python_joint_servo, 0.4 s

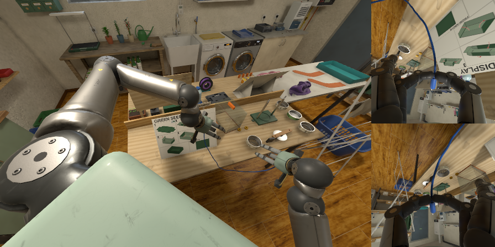R joints 5 20 -23 132 16 -97 -74, 525 -194 311, 60 -4 -80, 6 100 -1, 0, tips 0 -13 129, 23 87 140, 0 6 132, -23 88 141. L joints 88 49 -97 132 -71 -40 75, 511 157 321, 57 -11 -82, 7 99 -9, 0, tips 0 12 129, 23 -78 145, 0 -6 131, -23 -78 145. Torso joints 916. Base. Camera 117 41 837, 53 34 -78, 53 -85 0
right.servo_j([0.091, 0.357, -0.403, 2.304, 0.284, -1.685, -1.288])
right.gripper.move(0.000)
right.move_thumb(0.000, -0.013, 0.129)
right.move_index(0.023, 0.087, 0.140)
right.move_middle(0.000, 0.006, 0.132)
right.move_ring(-0.023, 0.088, 0.141)
left.servo_j([1.533, 0.850, -1.692, 2.306, -1.240, -0.701, 1.309])
left.gripper.move(0.000)
left.move_thumb(0.000, 0.012, 0.129)
left.move_index(0.023, -0.078, 0.145)
left.move_middle(0.000, -0.006, 0.131)
left.move_ring(-0.023, -0.078, 0.145)
torso.move(0.916)
base.move(0.000, 0.000, 0.000)

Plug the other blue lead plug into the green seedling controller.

right.servo_j([0.095, 0.352, -0.401, 2.297, 0.284, -1.684, -1.293])
right.move_thumb(0.000, -0.009, 0.127)
right.move_middle(0.000, -0.001, 0.128)
right.move_ring(-0.023, 0.088, 0.140)
left.servo_j([1.531, 0.850, -1.692, 2.298, -1.234, -0.698, 1.300])
left.move_thumb(0.000, 0.007, 0.126)
left.move_middle(0.000, 0.002, 0.126)
left.move_ring(-0.023, -0.078, 0.144)
base.move(-0.109, 0.038, -0.041)
